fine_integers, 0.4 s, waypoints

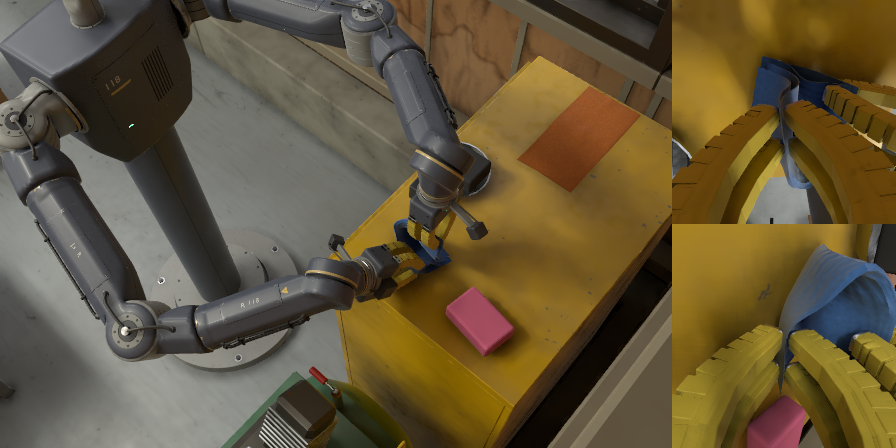R 744 24 32, 22 73 -64, 19 61 77, 2. L 753 72 74, -1 -4 -100, -8 -100 4, 2. Camera 1048 -496 1237, -34 37 -87, 81 59 -7
74415,2443,3207,4005,27103,12668,153,75330,7238,7395,31034,-1175,-71,159

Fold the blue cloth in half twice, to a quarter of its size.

74012,765,2013,3985,27123,12659,0,74948,5407,7013,31348,-1267,18,0
